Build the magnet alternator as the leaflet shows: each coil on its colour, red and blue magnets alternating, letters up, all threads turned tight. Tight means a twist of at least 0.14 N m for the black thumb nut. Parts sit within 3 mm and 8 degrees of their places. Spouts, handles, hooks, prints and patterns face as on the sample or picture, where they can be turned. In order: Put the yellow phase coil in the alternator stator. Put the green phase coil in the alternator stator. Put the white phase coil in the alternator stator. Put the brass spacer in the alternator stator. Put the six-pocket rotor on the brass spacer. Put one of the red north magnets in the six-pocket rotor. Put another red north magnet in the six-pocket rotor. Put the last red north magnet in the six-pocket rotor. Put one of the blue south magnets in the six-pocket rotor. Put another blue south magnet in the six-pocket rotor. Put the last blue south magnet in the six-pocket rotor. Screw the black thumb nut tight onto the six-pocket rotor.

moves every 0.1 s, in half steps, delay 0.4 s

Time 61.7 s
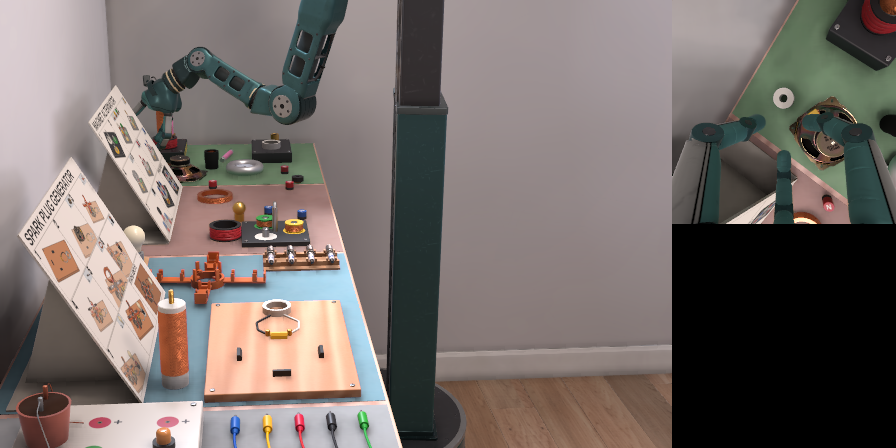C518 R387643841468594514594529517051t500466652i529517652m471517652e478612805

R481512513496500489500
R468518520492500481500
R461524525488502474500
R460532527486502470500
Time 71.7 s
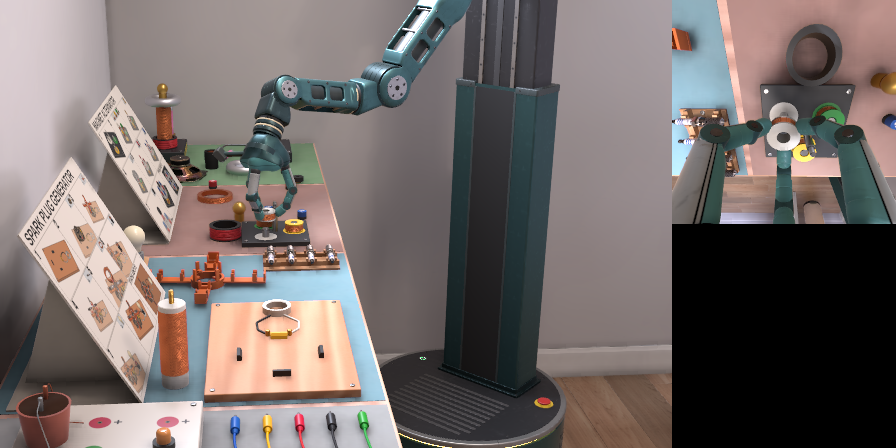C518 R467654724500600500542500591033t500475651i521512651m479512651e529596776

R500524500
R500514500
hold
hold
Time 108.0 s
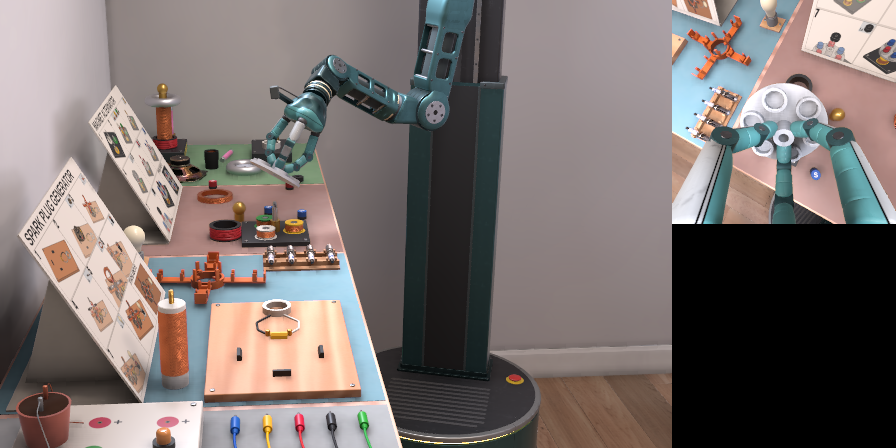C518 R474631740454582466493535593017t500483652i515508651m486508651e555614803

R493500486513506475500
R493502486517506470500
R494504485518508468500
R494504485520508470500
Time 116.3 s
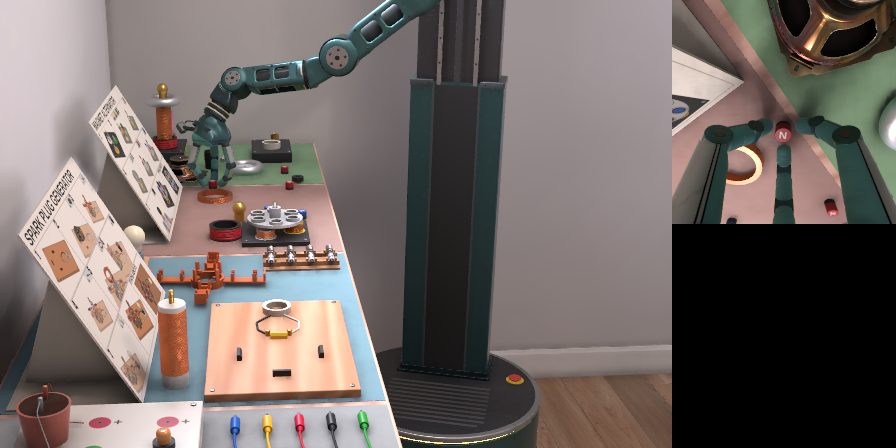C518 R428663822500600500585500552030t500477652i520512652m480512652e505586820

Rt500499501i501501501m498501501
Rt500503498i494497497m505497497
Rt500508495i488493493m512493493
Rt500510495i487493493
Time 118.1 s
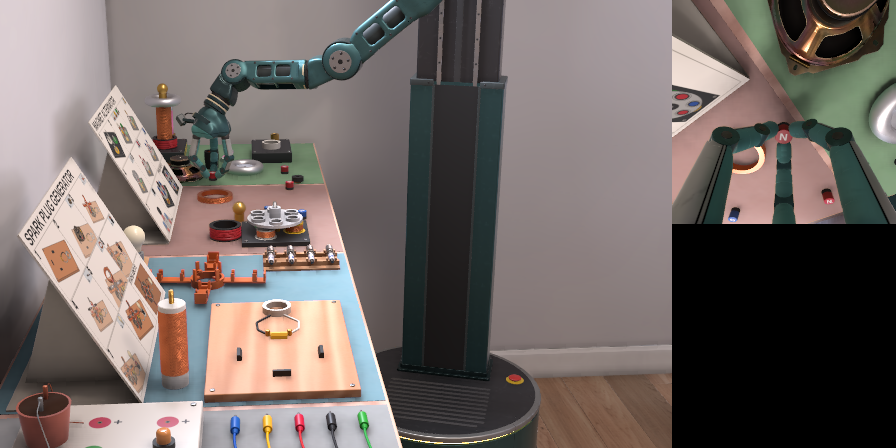C518 R428655821499600500585501552015t500484651i514508651m486508651e509591819

R544482425498494537500
R545492420495492537500
R548498420494492536500
R548500420492492535500
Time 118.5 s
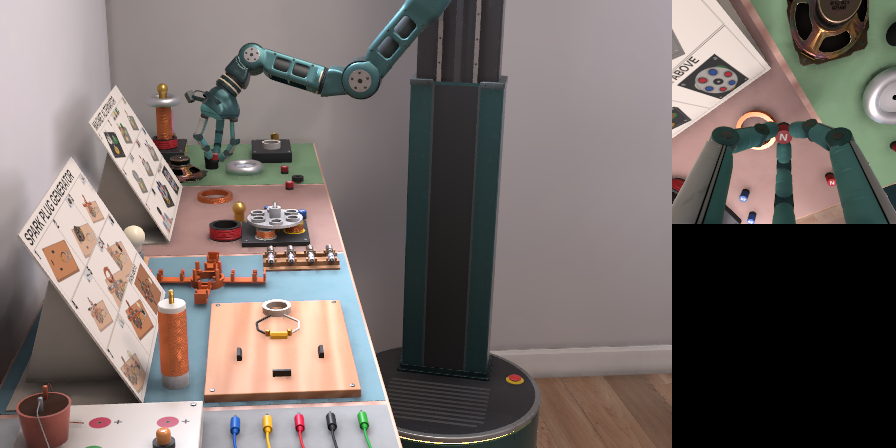C518 R433644813480598500583516554015t500484651i513508651m486508651e526604814

R549502416491490524500
R550502409491488508500
R547500409495488491500
R542500415500488474500
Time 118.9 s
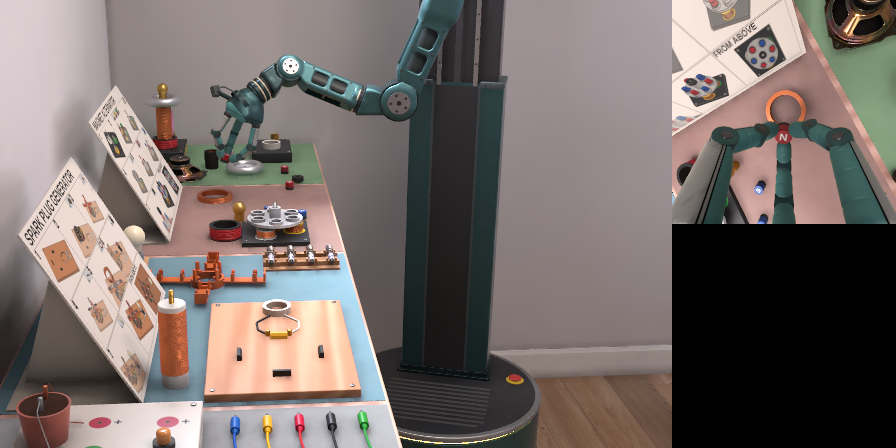C518 R442641796455589495572539557015t500484651i513508651m486508651e547613809

R536498418505488465500
R535498423508488462500
R537498424509490464500
R538498425511490465500
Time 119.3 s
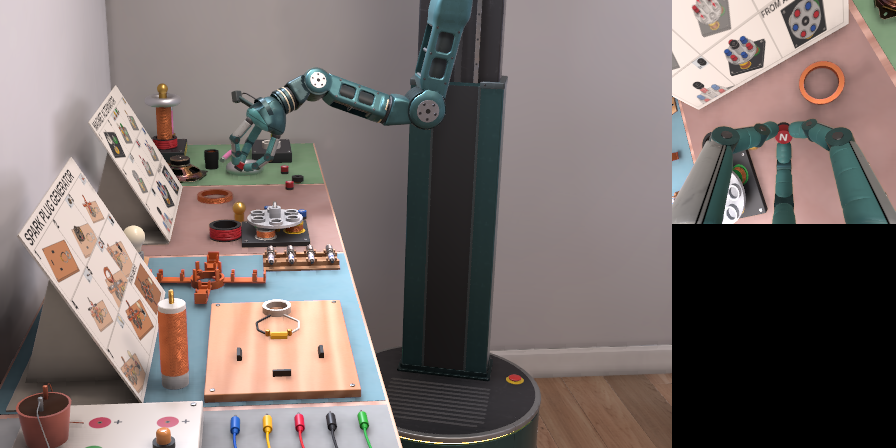C518 R452642777454588488567543561015t500484651i513508651m486508651e552614806

R538498422512488466500
R538498422515486469500
R533500431512486476500
R526500446506486487500
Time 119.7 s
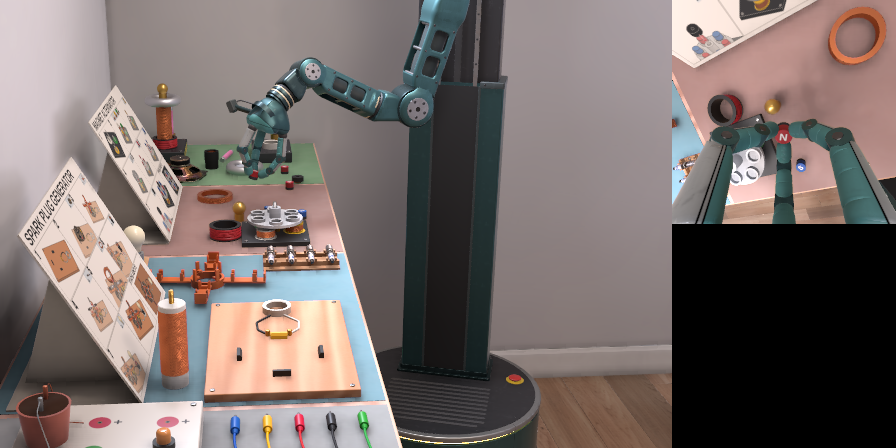C518 R461642761479597491570521568015t500484651i513508651m486508651e542611799

R518500468501490496500
R507498488
hold
hold
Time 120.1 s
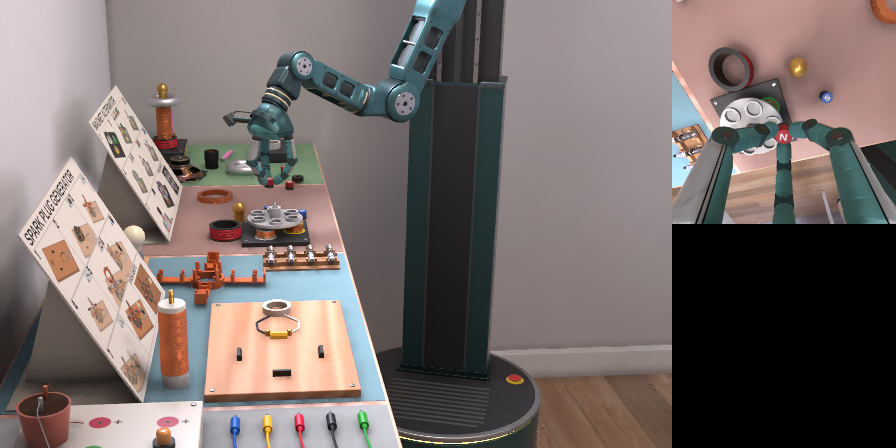C518 R469642746499600500565501576015t500484651i513508651m486508651e535606790

R500500500
hold
R500502500
R500514500
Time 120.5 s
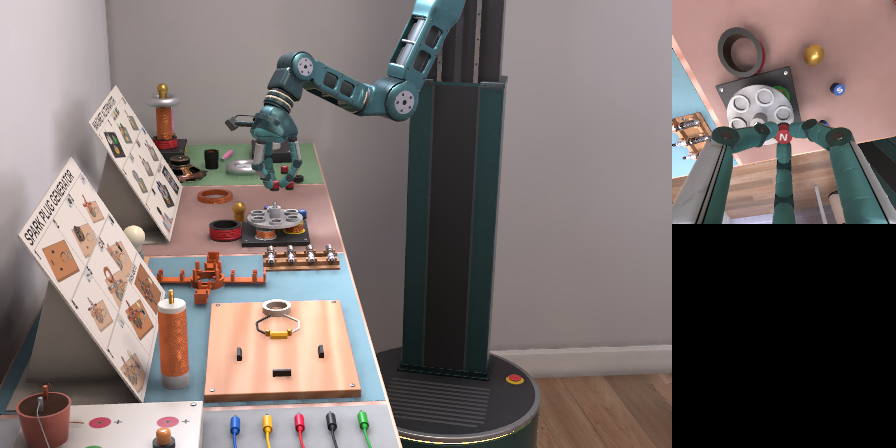C518 R470641744500600500563500578015t500484651i513508651m486508651e535606789

R500528500
R500538500
R498538499
R498532499m510493495
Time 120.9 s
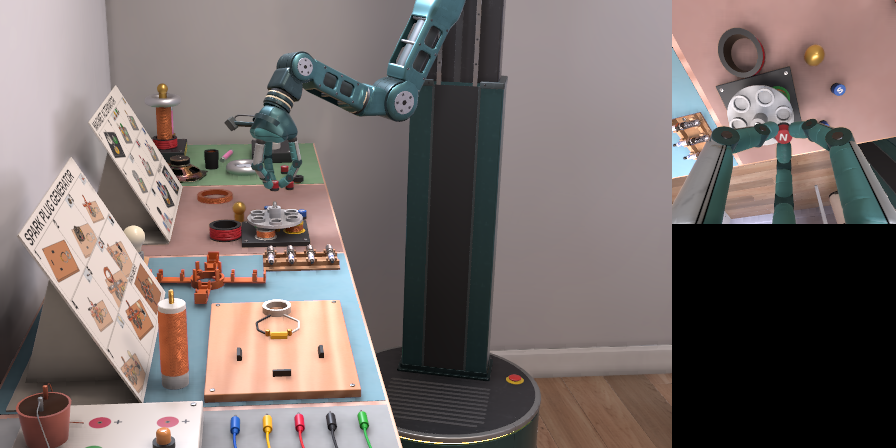C518 R470642743500600500563500578015t500484651i513508651m486508651e535606789

R500524500
R500518500
R500514500
R500510500
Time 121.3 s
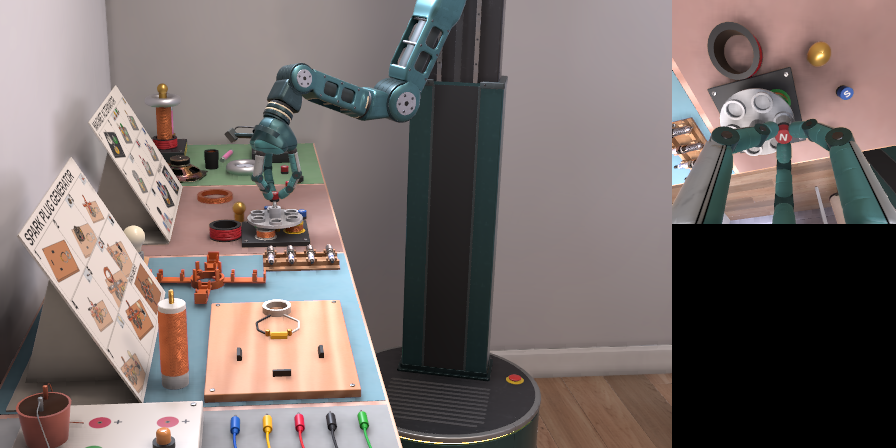C518 R470649743500600500563500578015t500484651i513508651m486508651e537607790

hold
R503500500
R503500500
hold
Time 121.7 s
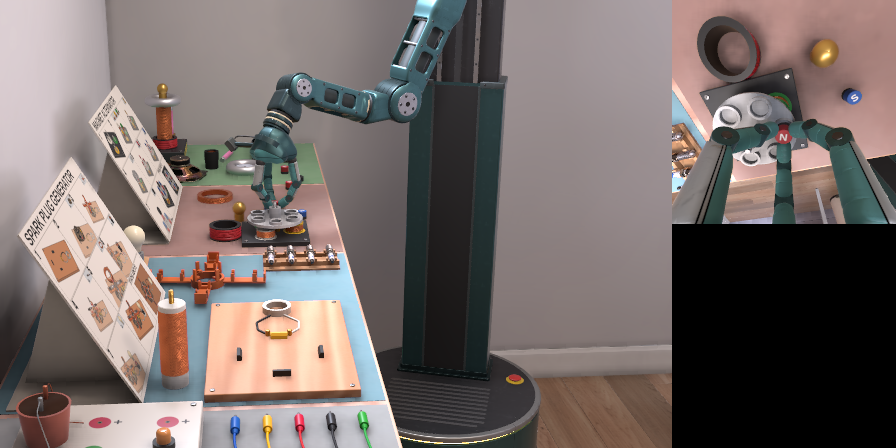C518 R470653743500600500563500578015t500484651i513508651m486508651e537607790

hold
hold
Rt500506497i492495495m506496497
Rt500501500i498499500m501499500
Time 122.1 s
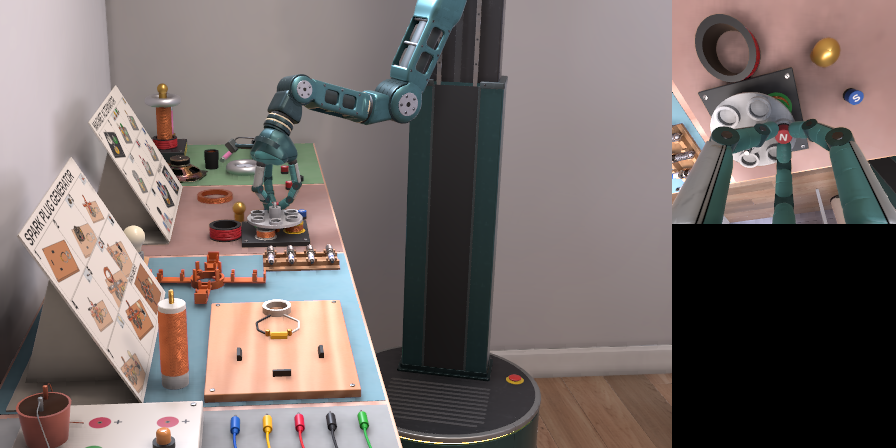C518 R470653743500600500563500578015t500484651i513508651m486508651e537607791

Rt500499500i501500500m499500500
Rt500499500i501501500m499501500
Rt500498499i501501499m498501499
Ri501501500m498501500
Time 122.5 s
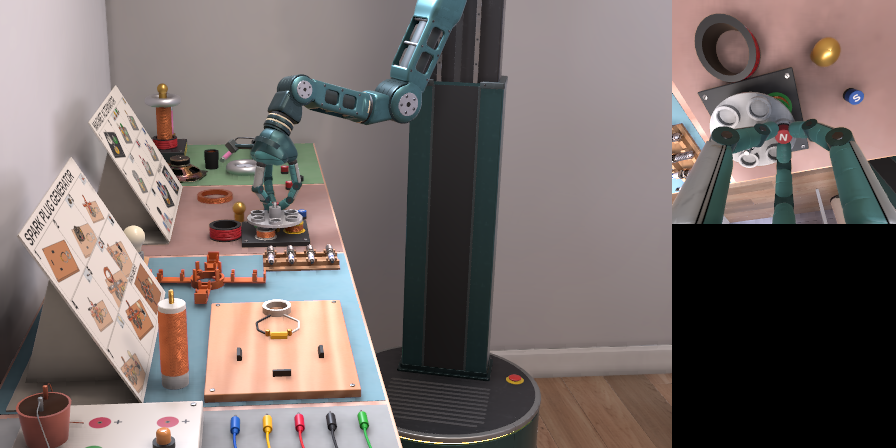C518 R470654743500600500563500578016t500483651i514508651m486508651e537607791

Rt500498500i501501500
R500494500i502501500
R500478500t500498501i503502501m498501501
R501462508t500496501i504502501m496502501
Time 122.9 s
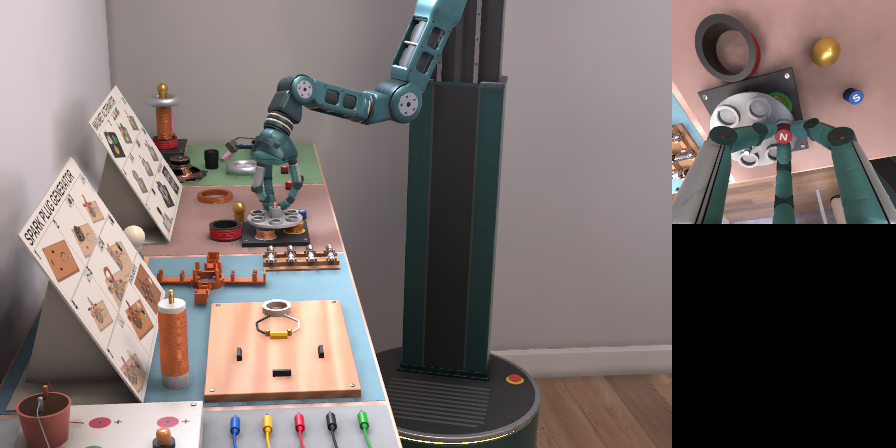C518 R470654743500600500563500578020t500481651i515509651m484509651e537607791

R503450534496502507500t500496501i504502501
R509452562493504515500
R514466584488502524500
R515484595486498530500
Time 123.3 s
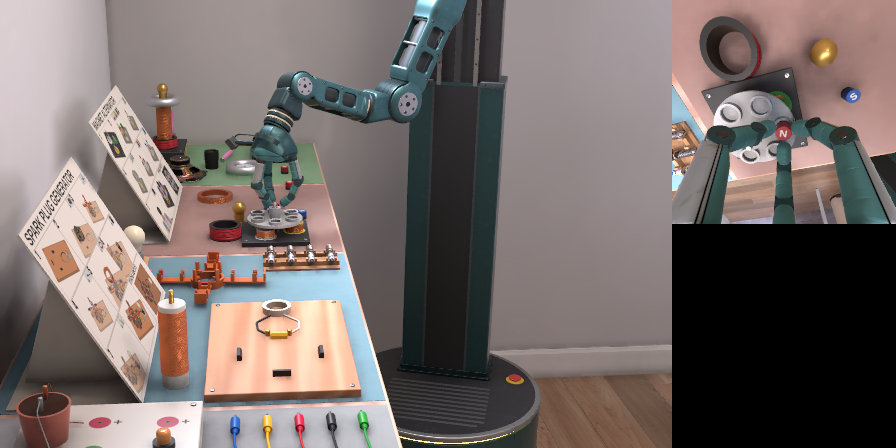C518 R470649744500600500563501578025t500479651i518510652m482511652e537607790

R517496599489496535500
R515500598494494536500
R515502595496494536500
R512502595501496537500
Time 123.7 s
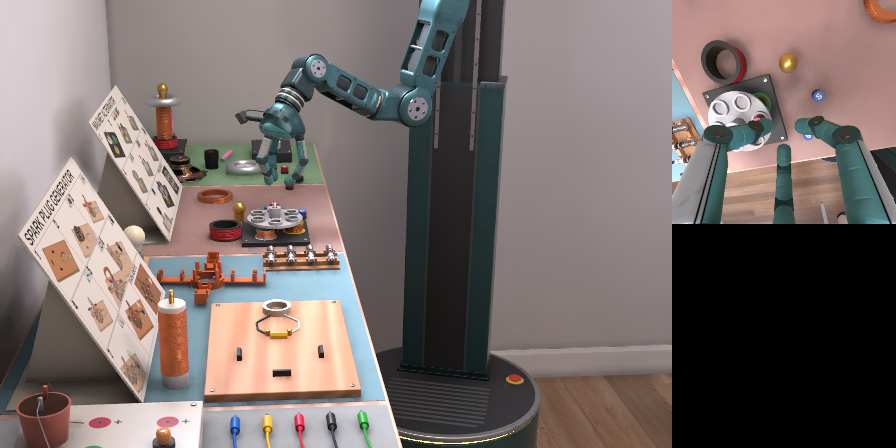C518 R472642759484598492562517577031t500476652i521512652m479512652e549613801

R513504597505498535500
R514502600509500530500
R513502604515502520500
R511502605519504508500
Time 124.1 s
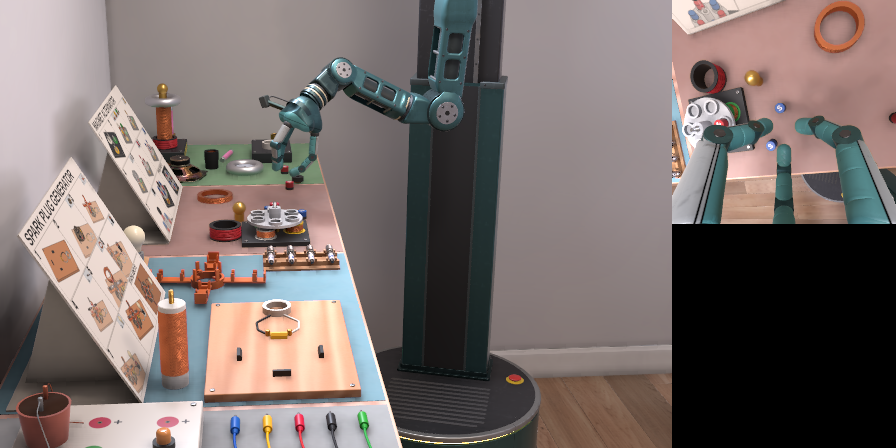C518 R474642780459590487552535578031t500476652i521512652m479512652e569616810

R511502605522504502500
R510500607521504499500
R512500608520506498500
R512500608519506495500
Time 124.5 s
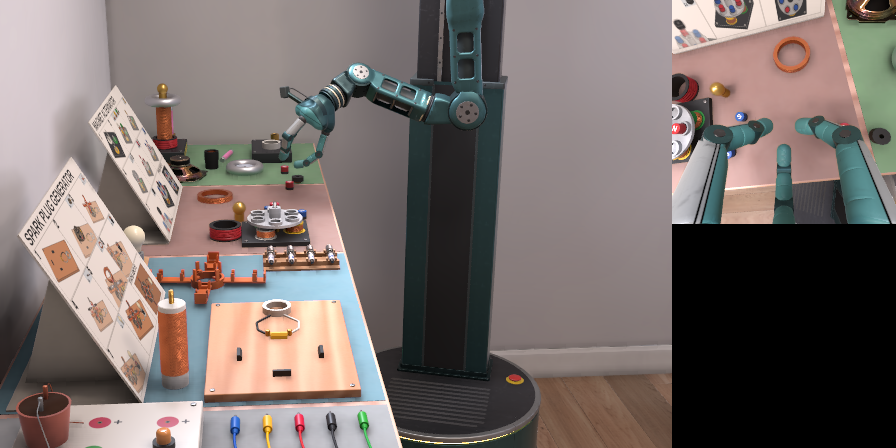C518 R477642801445584495547536580031t500476652i521512652m479512652e580615808

R511500605519508492500
R511502605516510490500
R510506601512512489500
R509510593506514489500
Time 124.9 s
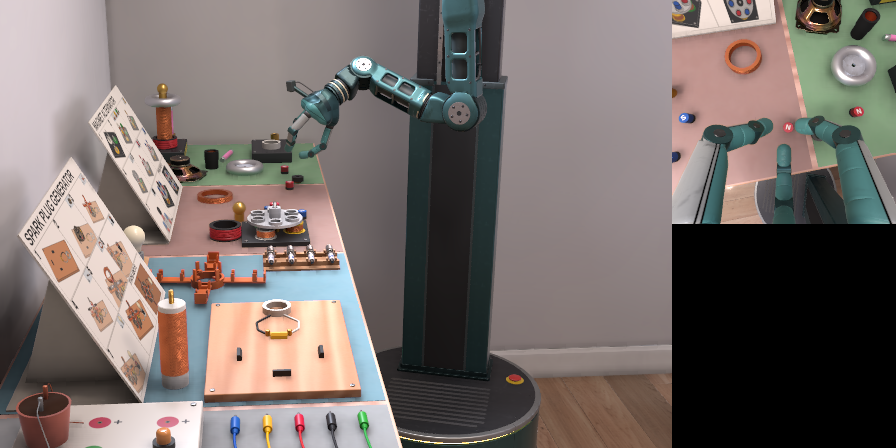C518 R479642824446584508550525583031t500476652i521512652m479512652e576615806

R506516568504514493500
R505520541501510496500
R503512518501506498500
hold
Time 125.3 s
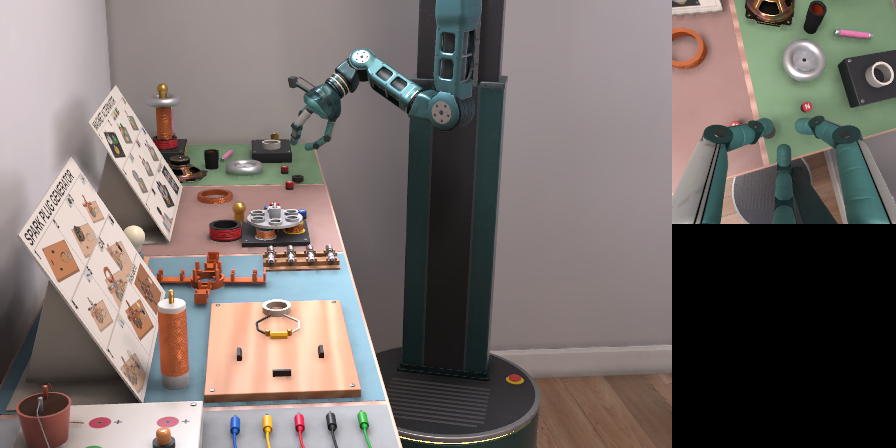C518 R481643846452586519558514580031t500476652i521512652m479512652e568616810

hold
hold
R492504504497500495500
R482506509493500489500
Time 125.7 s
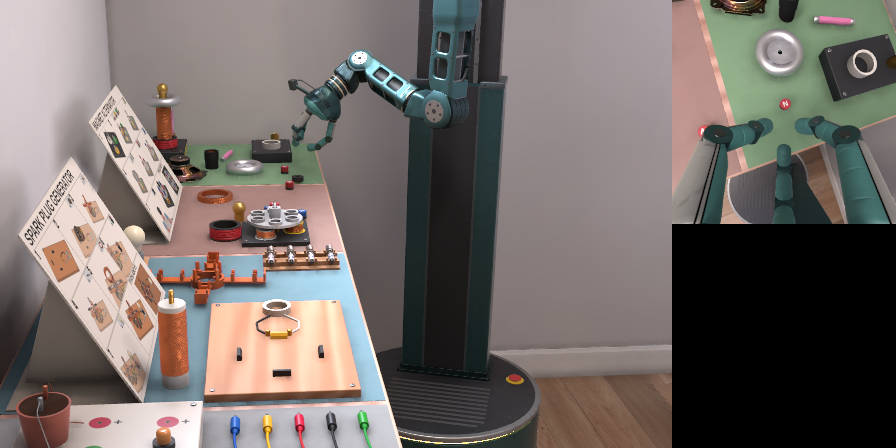C518 R482646852455587522562513577031t500476652i521512652m479512652e567616811

R474508512491500480500
R469510516487498471500
R466512516484498469500
R466514516483500468500
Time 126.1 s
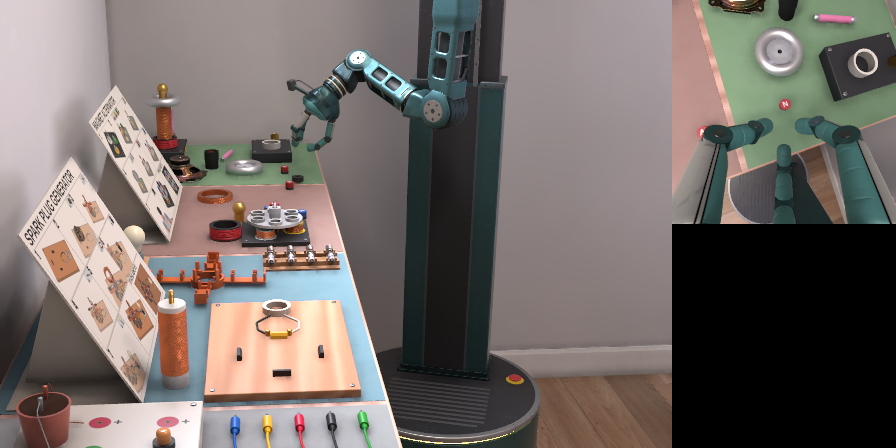C518 R481646852458589520562512577031t500476652i521512652m479512652e564616814

R469520516484500466500
R472524515484498466500
R480538512486498473500
R486552507491500482500
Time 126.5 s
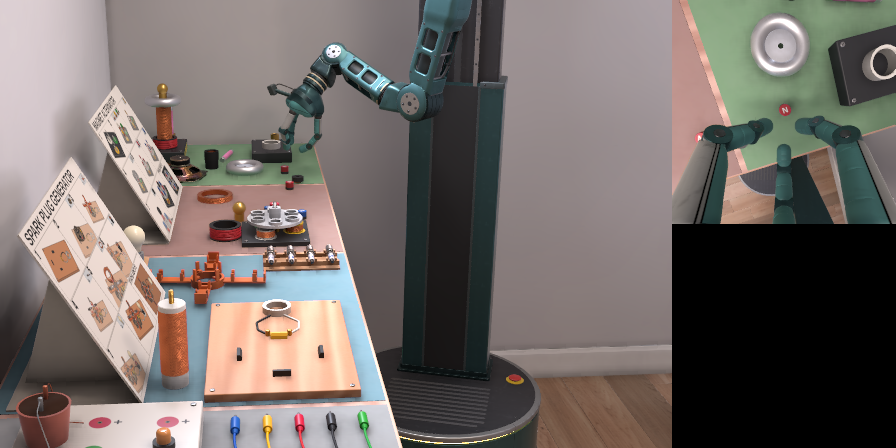C518 R474649855479597510564506577031t500476652i521512652m479512652e549612825

R496554502496500492500
R500544500500500497500
R501524498
hold
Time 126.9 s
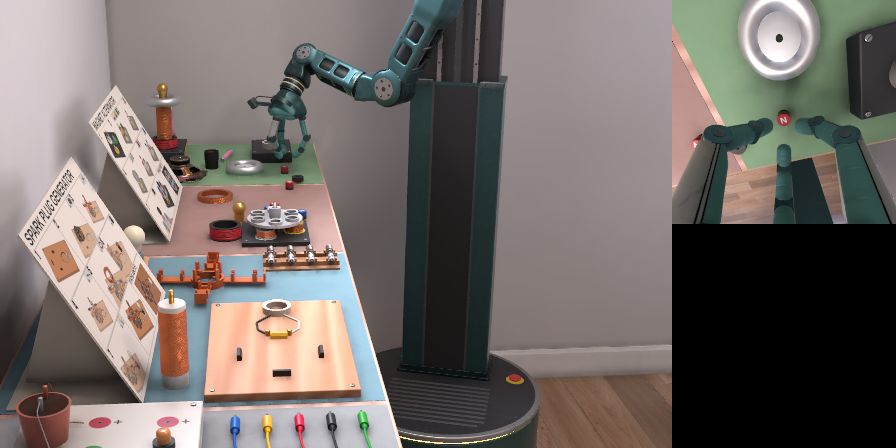C518 R470657857499600500564501577031t500476652i521512652m479512652e536606833

hold
hold
R500500500t500505500i496498500m505497500
Rt500510500i491495500m509495500
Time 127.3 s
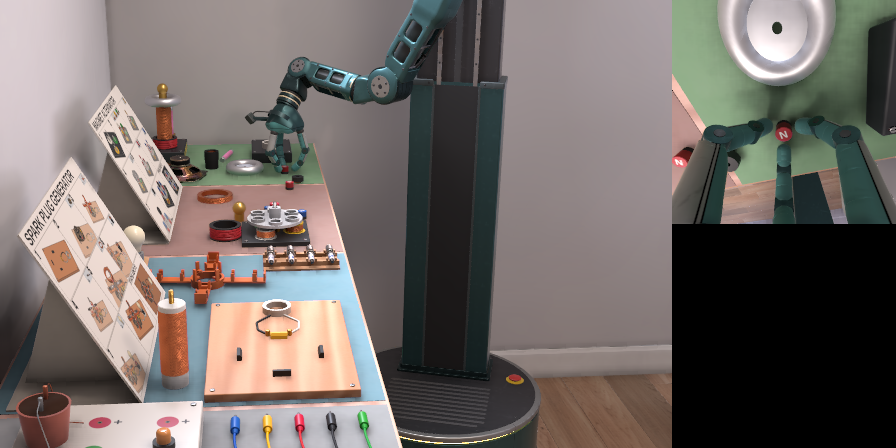C518 R470663857500600500564500577031t500476652i521512652m479512652e536605833

Rt500502499i496498498m504498498
Rt500501500i499500500m501499500
Ri501500500m503498500
Rt500505499i495497499m505497499
R500500500t500508497i490494496m509495496
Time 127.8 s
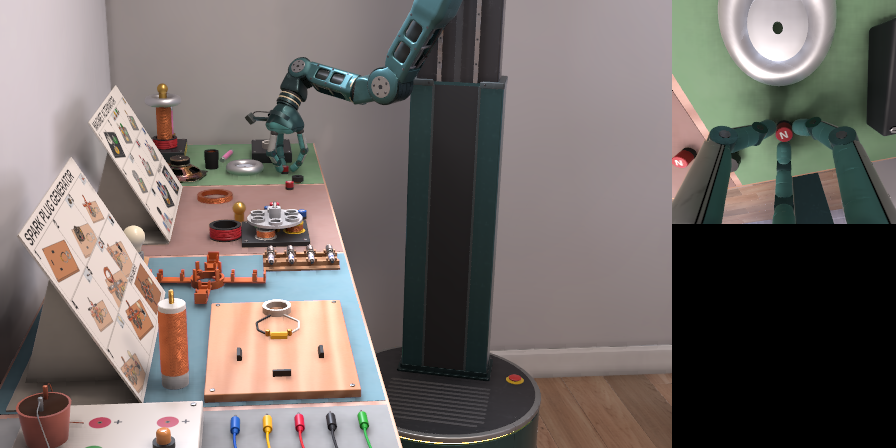C518 R470663857500600500564500577019t500482652i516509652m485509652e536606833

Ri491495496
Rt500507497i491495495m508495495
Rt500508497i490494495m509495495
Ri489494495
